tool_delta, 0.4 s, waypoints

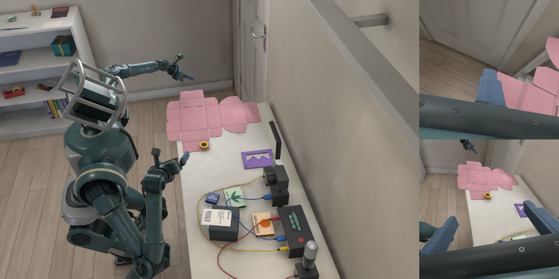R -206 1041 1018, 19 39 90, 92 -40 -2, 110. L -185 1264 1887, 70 65 29, 36 2 -93, 0. Base. Camera 1342, -4 68 73, 100 7 0

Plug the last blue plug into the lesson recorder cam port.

L481492515492500507500 B500500500
